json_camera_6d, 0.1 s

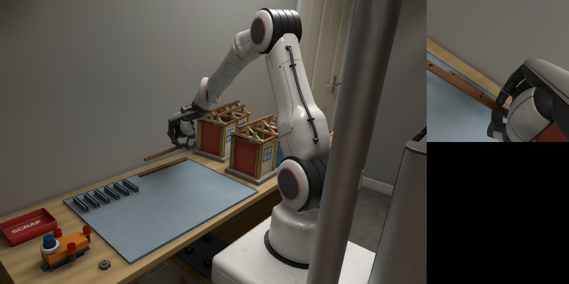R -131 25 1301, -4 93 36, -72 -28 63, 0, tips 24 51 154, 26 81 156, 9 64 89, -14 60 80, -31 60 72. Base. Camera 616, 4 -93 -36
{"arm": {"position": [-0.131, 0.025, 1.301], "rotation": [-0.691, 0.236, -0.683, -0.721, -0.281, 0.633], "gripper": 0.000, "thumb": [0.024, 0.051, 0.154], "index": [0.026, 0.081, 0.156], "middle": [0.009, 0.064, 0.089], "ring": [-0.014, 0.060, 0.080], "little": [-0.031, 0.060, 0.072]}, "base": [0.000, 0.000, 0.000]}

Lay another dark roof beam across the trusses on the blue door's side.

{"arm": {"position": [-0.084, -0.020, 1.296], "rotation": [-0.679, 0.238, -0.695, -0.734, -0.265, 0.626], "gripper": 0.000, "thumb": [0.026, 0.065, 0.148], "index": [0.029, 0.068, 0.149], "middle": [0.009, 0.064, 0.089], "ring": [-0.014, 0.060, 0.080], "little": [-0.031, 0.060, 0.072]}, "base": [0.000, 0.000, 0.000]}
